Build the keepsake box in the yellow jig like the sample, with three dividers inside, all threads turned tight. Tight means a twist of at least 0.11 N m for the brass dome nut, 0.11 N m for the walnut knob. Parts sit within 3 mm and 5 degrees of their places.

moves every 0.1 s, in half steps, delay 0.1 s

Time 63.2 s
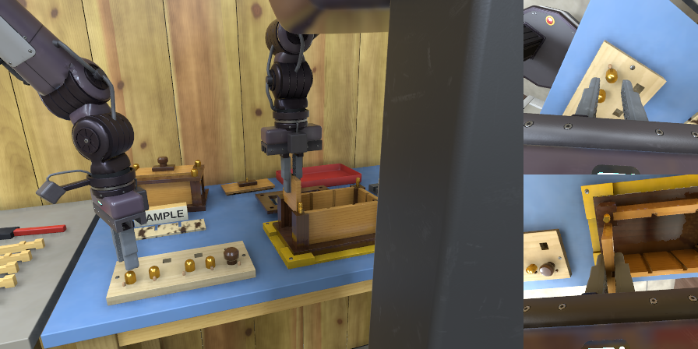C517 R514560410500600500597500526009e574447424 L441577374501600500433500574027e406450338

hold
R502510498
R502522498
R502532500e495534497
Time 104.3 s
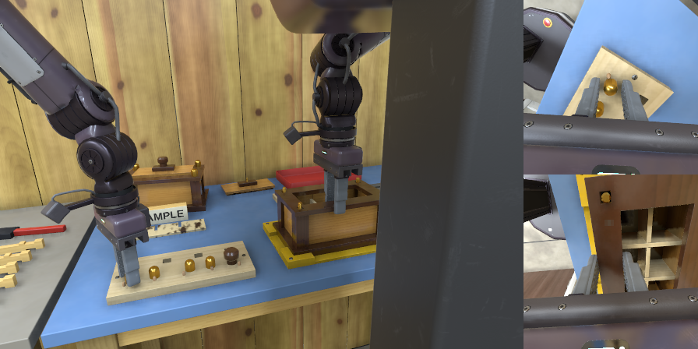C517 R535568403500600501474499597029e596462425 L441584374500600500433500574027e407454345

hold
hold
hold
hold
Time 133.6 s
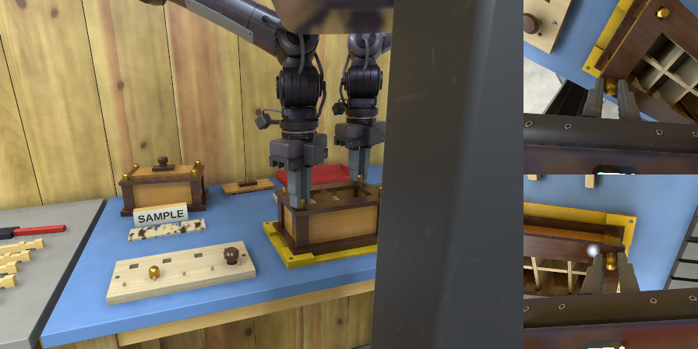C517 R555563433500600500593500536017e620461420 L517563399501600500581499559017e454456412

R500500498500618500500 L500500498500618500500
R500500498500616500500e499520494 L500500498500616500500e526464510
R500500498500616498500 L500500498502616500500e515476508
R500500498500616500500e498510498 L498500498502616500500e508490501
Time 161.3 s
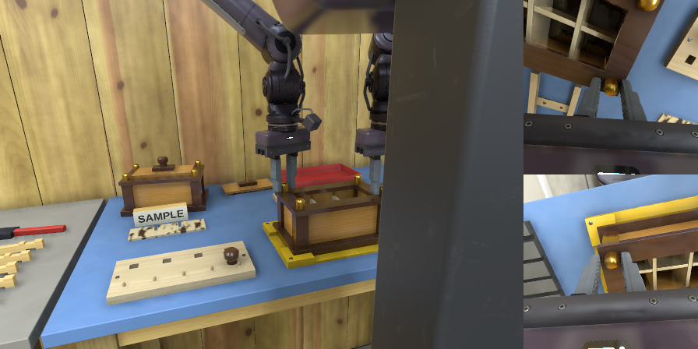C517 R561563411500600500401500484024e631471412 L511563422500600500414500449025e456444413

R499500496
hold
hold
hold
hold
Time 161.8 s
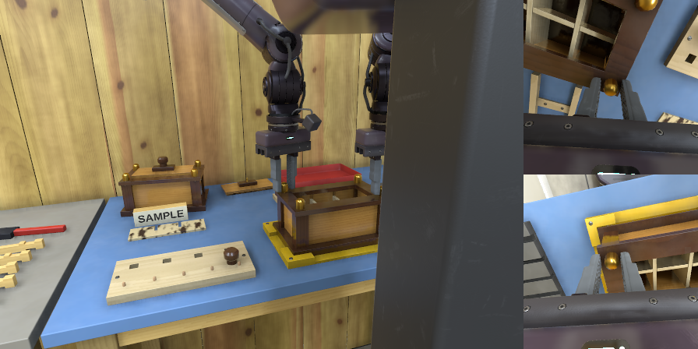C517 R561563411501600500401500483024e631471412 L511563422499600500414499450025e457444413

hold
R498498498
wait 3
R499500496500452500500e497486509 L500496498500450500500
R499500496500402500500 L499496496502400500500
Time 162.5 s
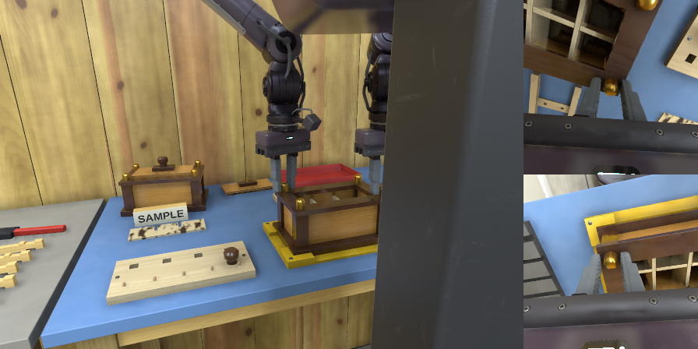C517 R561563411501600500401500483024e630471412 L511563422499600500414500449025e457444413

R498498498500384500500 L497498496502384500500
R498498498500384500500e494480511 L498498498500384500500
R500498498500384500500 L500498498500384500500
R500498498500382500500e492478512 L502500498502384500500
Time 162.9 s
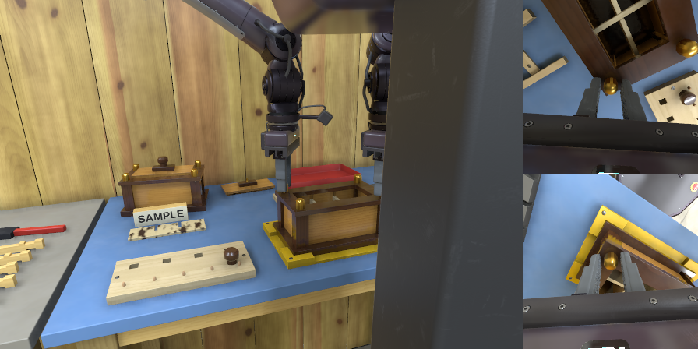C517 R561563410500600500445500417024e629467414 L511562422499600500479500402025e451450411

R500500498500382500500 L502500498502384500500
R500500498500384500500e490472514 L500498498502384500500
R500498498500384500500 L499498496500382500500
R500498498500384500500 L500500498500384500500
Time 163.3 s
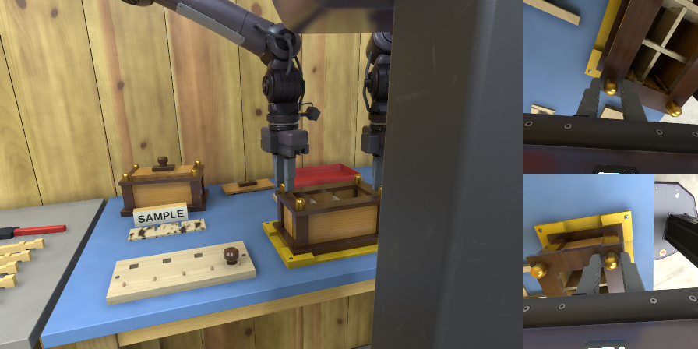C517 R561563410500600500531500405024e627462417 L511562422499600500563501422025e448458408

R500498498500384500500 L500500498502384500500
R500498498500384500500e486472512 L500498498502384500500e492522491
R502498498500384500500 L500498498500384500500
R500498498500382500500 L500500498500382500500
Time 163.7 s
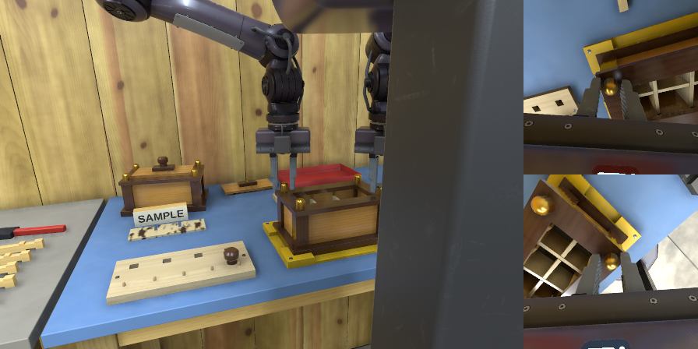C517 R561563411500600500594500465024e624456419 L511562422500600501600500501025e445464406

R500500498500384500500e482472511 L499500496500384500500e499514494
R500500498500384500500 L499498496500384500500e502502500
R500498498500384500500e491486506 L500498498500384500500e502498502
R501498496500384500500 L502500498502384500500e502498502
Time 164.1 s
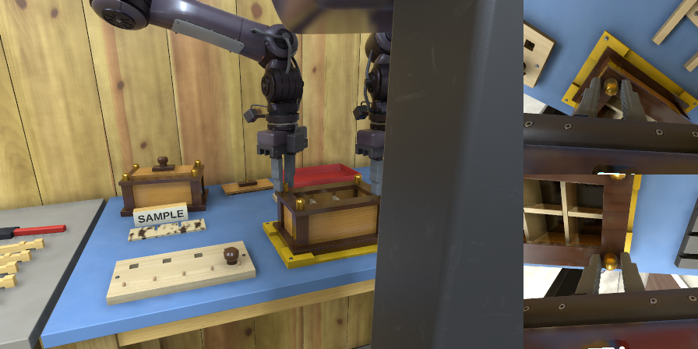C517 R561563411500600500586500551024e620450422 L511562422500600500562500579025e445467404

R502500498500384500500e500500500 L502498498502384500500e502504500
R500500498500382500500e502504500 L502498498500382500500e502500502
R500500498500382500500e504506497 L500500498500382500500e502502502
R500498500500384500500 L500498498500384500500e503494504
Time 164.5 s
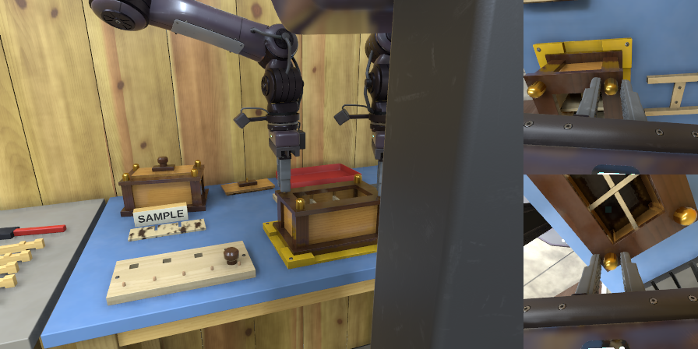C517 R561563410500600500513500599024e620449422 L511562422500600500476500597025e445467404

R502498498500384500500e500500498 L499498496500384500500
R500498498500384500500 L500498498500384500500e502500502
R499500496500388500500 L500500498500388500500e500500500
R500498498500400500484e485480509 L500498498500400500484
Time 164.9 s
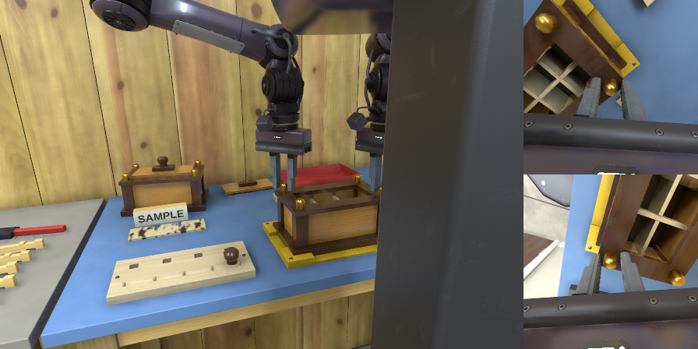C517 R561563411500600500431500572024e619448422 L511562422500600500409500543025e445467404

R500498498500434498500 L500500498500432500500
R500500498500468500500 L500500498502468500500
R500500498500488500500 L500498498502490500500
L500498498500498500500
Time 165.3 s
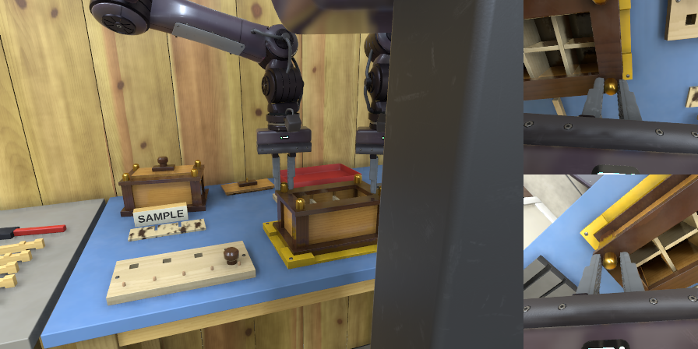C517 R561563411500600500404500528017e616445423 L511562422500600500400500491017e444469403

hold
hold
hold
hold
R502500498500550500500 L502500498500550500500
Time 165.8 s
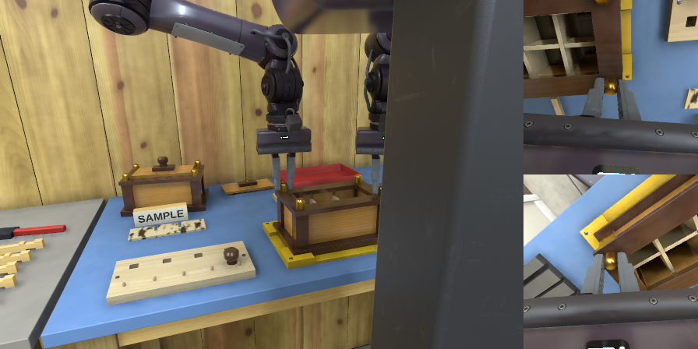C517 R561563411500600500404500526016e616445423 L511562422500600500401500490017e444469403

R502500498500600500500 L502500498500600500500e508476513
R502500498500616500500 L500500498500616500500
R500500498500616500500 L500500498500616500500
R500500498500616500500 L499500496500616500500e510476513
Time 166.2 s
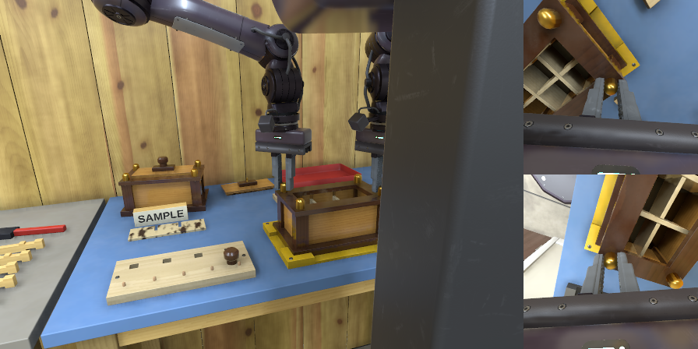C517 R561563411500600500444500583016e620450422 L511562422500600500418500557017e445465405

R500500498500616500500 L499500496500618500500
R500500498500618500500 L500500498500618500500e514472514
R500500498500618500500 L500500498500616502500
R500500498500616500500e513524490 L500500498500616502500
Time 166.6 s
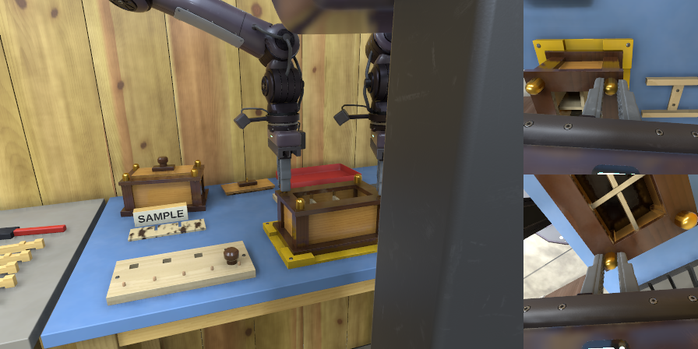C517 R561563411501600500530500595016e624457419 L511562422500600500494500600017e447459408

R500500498502616500500 L500500498500616500500
R500500498502618500500 L500500498500616500500e520468513
R500500498500616502500 L500500498500616500500
R500500500500616502500e508520488 L500500498500618500500
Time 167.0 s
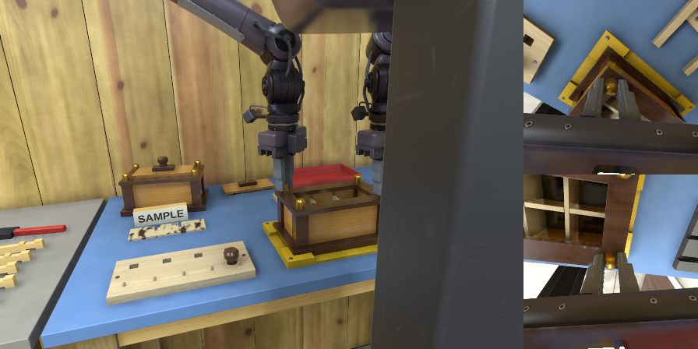C517 R561563410501600500593500536016e627462417 L511562422500600500574500567016e450453410

R498500500502616500500 L500500498500618500500
R498500500502616500500 L500500498500616502500e513490506
R500500498502618500500 L500500498500616500500e500504500
R500500498500618500500 L498500498500616500500e500500500
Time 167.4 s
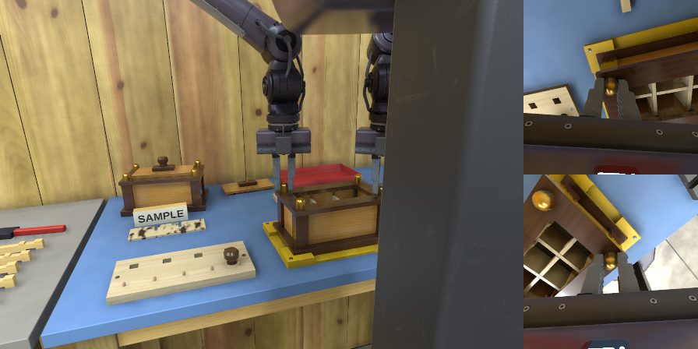C517 R561563410500600500586500449016e629467414 L511562422500600500599501483016e454448412

R500500498500616500500e503510493 L498500498500616500500e502500502
R500500498502616500500e498500502 L500500498500616500500e504502501
R500500498502616500500 L500500498500616500500e504500501
R500500500500616500500e498498502 L500500498500618500500e502504500
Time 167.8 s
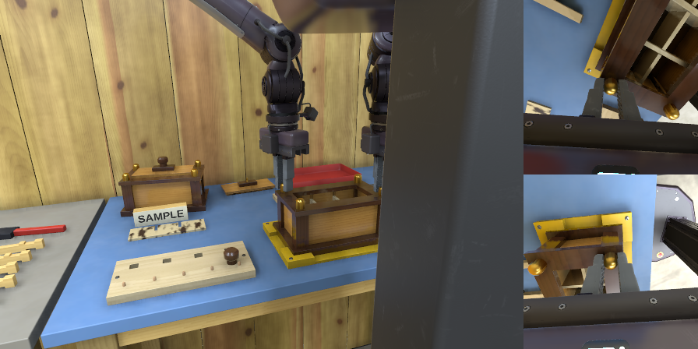C517 R561563410501600500514500401016e630469413 L511563422500600500549500413016e453447412

R500500500500618500500e498496502 L500500498500618502500e502502502
R500500498502618500500e500504498 L500500498500616502500e504500501
R500500498502616500500e498496502 L500500498500616500500e507494503
R500500498502610500500 L500500498500612500500e502496502
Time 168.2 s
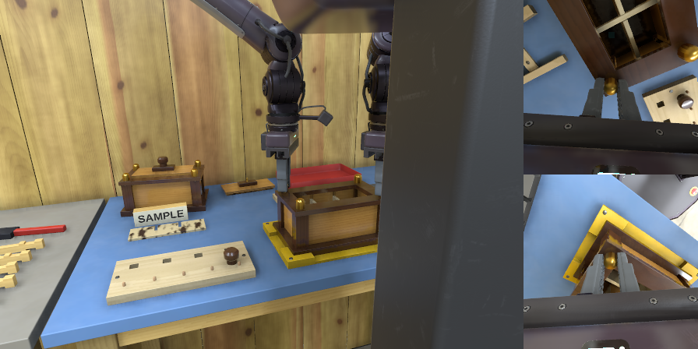C517 R561563410500600499431500427016e630470413 L511563422500600500462500407016e454447412

R500500498502600500510 L500500498500602500510
R500500498502568500509 L500500498500566500508
R500500498500534500500 L500500498500532500500
L500500498500512500500
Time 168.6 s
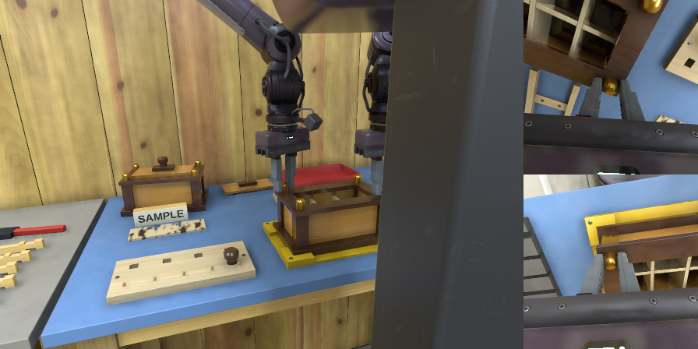C517 R561563410500600500402500481024e630471412 L511563422500600500415500447027e455445413

hold
hold
hold
hold
R500498498500450500500e495486509 L500498498500450500500
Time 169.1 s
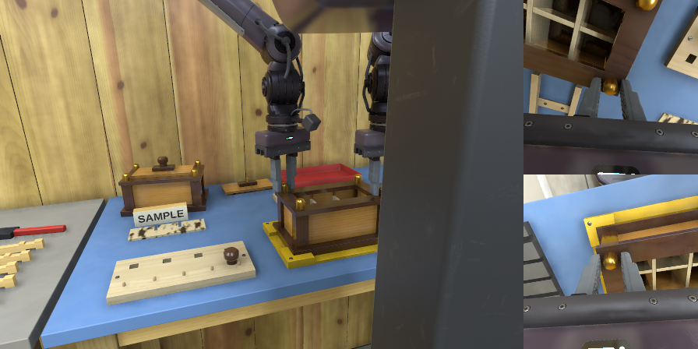C517 R561563410500600500401500484025e630471412 L511563422500600500414500450024e456444413

R500498498500400500500 L500498498500400500500
R500498498500386500500 L500498498500384500500
R500498498500384500500e494480511 L498498498500384500500
R498498498500384500500 L498498498500384500500
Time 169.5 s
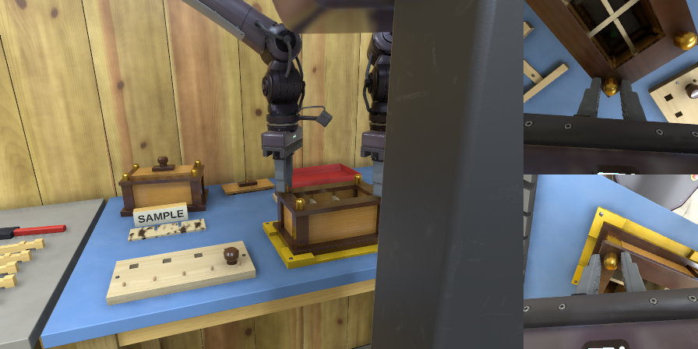C517 R561563410500600500436500423025e629468413 L511563422500600500468500405024e452450411

R500498498500384500500e490474514 L500500498502384500500
R500500498500382500500 L501500496502384500500
R500500498500382500500 L499498496500382500500
R502500498500384500500e488474512 L500498498500384500500
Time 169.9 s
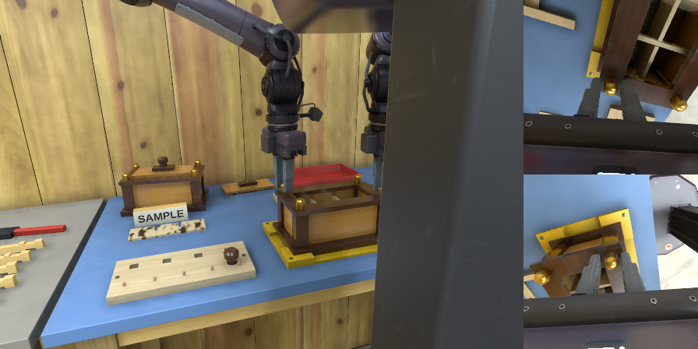C517 R561563411500600500520500402025e627463416 L511563422500600500554500416024e448457409

R500498498500384500500 L500500498500384500500
R500498498500384500500 L500500498500384500500
R500498498500384500500 L500500498500384500500e497522492
R500498498500384500500 L500498498500382502500
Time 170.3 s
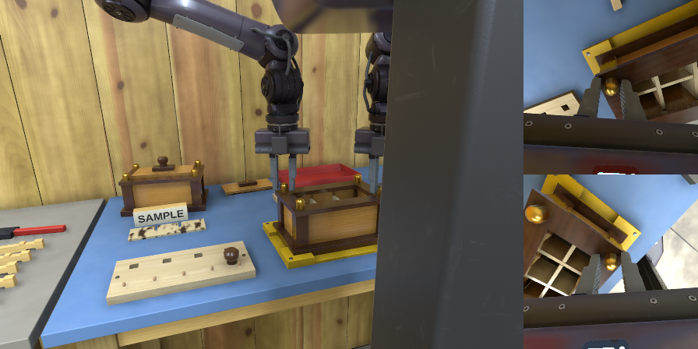C517 R561563411501600500589499455025e625458419 L511563422500600500599500490024e445464406

R500498498500384500500e482472511 L502498498500384500500
R499498496500382500500 L502500498502384500500e499510496
R499500496500382500500 L500500498502384500500e502502500
R502500498500384500500e494490503 L499498496500382500500e503496504
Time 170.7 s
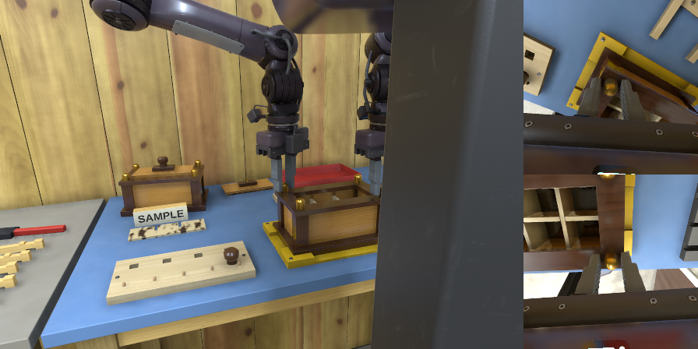C517 R561563410501600500591499542025e621452421 L511563422500600501570500571024e445468404

R502498500500384500500 L499498496500382500500e502500502
R502498498498384500500e502500500 L502498498500384500500e504502501
R500498498500384500500 L502498498500384500500e502500502
R500500498500384500500e502504500 L500500498500384500500e502500502
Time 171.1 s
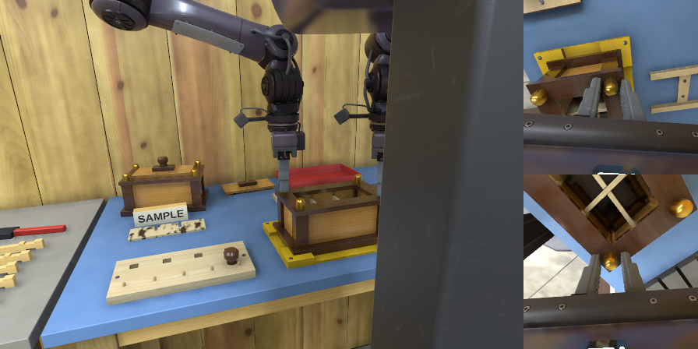C517 R561563410500600500524500597025e620450422 L511563422500600500488500599024e445467404

R500498500500384500500e504506497 L500498498500384500500e502498502
R502500498500384500500e504504499 L500498498500384500500e500504498
R500500498500384500500 L500500498500384500500e502500502
R499500496500388500500 L499500496500388500500
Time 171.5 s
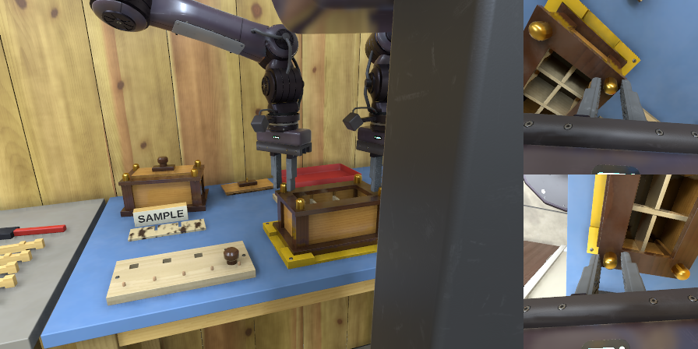C517 R561563411500600500440500580025e620450422 L511563422500600500415500553024e445468404

R500498498500398500484 L500498498502398500484e499512494
R500498498500432500500 L499500496500432500500
R500498498500468500500 L500498498500468500500
hold
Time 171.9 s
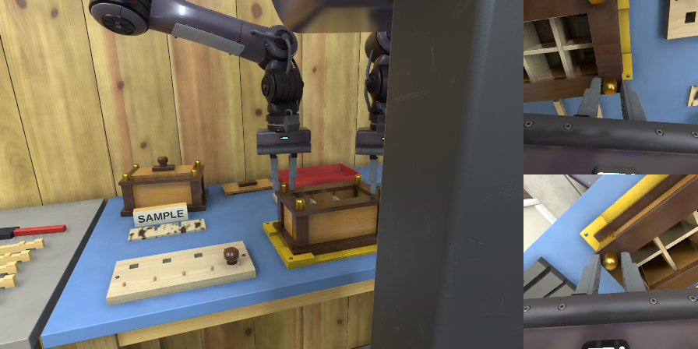C517 R561563411500600500404500529025e616445423 L511563422500600500400500493018e444469403

R500500498500498500500
hold
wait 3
R500500498500550500500 L500500498500550500500
R500500498500600500500 L500500498500600500500
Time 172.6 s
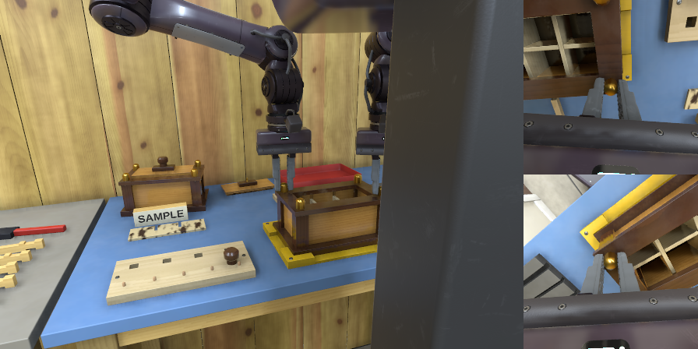C517 R561563411500600500404500526016e616445423 L511563422500600500400500490017e444470403

R502502498500616500500 L502500498500614500500e506476513
R502502498500616500500 L502500498500616500500
R500502498500616500500 L500500498500616500500e508472513
R500502498500618500500 L500500498500616500500
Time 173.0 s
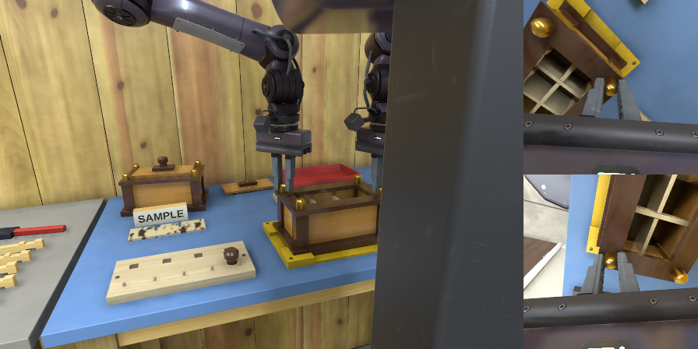C517 R561563411501600500454500589016e621451421 L511563422499600500425499566017e446465405

R500502498502616502500 L500500498500616500500
R500502498502616500500 L500500498500618500500e512468514
R500502498500618500500 L500500498500616500500
R500502498500618502500e514520489 L500500498498616500500
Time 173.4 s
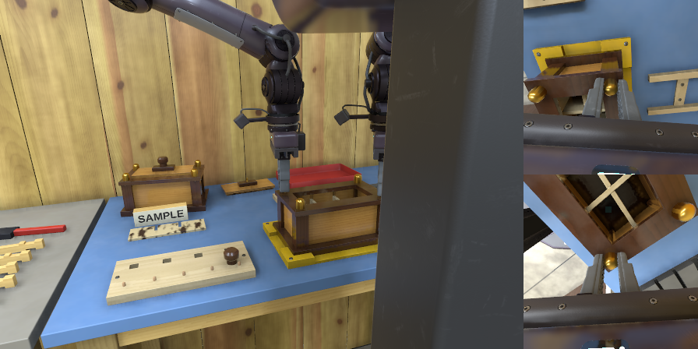C517 R561563410501600500540500592016e625458419 L511563422500600501505499600017e447459408

R500502498500616500500 L500500498500618502500
R500502498500616500500 L499500496500618500500
R500502498502616500500 L499500496500616500500e524468512
R500502498502618500500 L499500496500616502500
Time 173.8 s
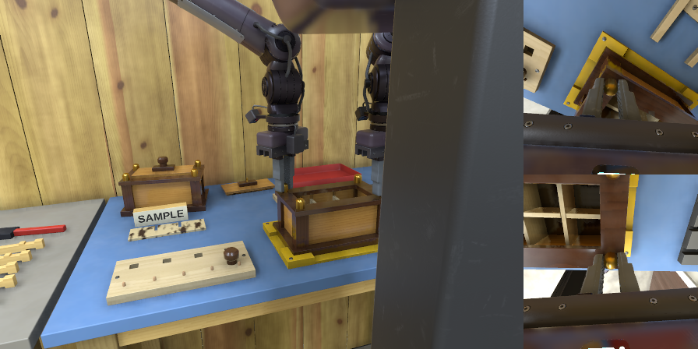C517 R561563410500600500597500526016e627463416 L511563422500600500581500558017e450452410

R500500500500618500500 L500500498500616502500e513488506
R500500500500616500500 L500500498498616500500e502498502
R500502498500616500500 L498500498498616500500e504500501
R500502498502618500500 L498500498500618500500e500502500
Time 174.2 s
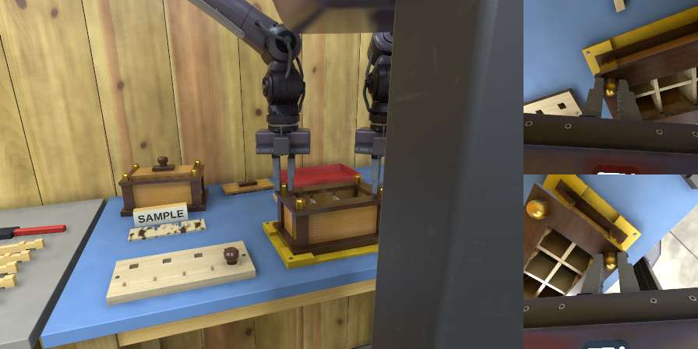C517 R561563410500600500580500440016e629468414 L511563422500600500596500473017e453448412

R500502498502618500500e498498502 L497500496500618502500e504500501
R500502498500616500500 L498500498500616502500e504504501
R500500498500616500500e498502500 L498500498500616500500e502502502
R500502498500616500500e498496502 L498500498500616500500e504498501
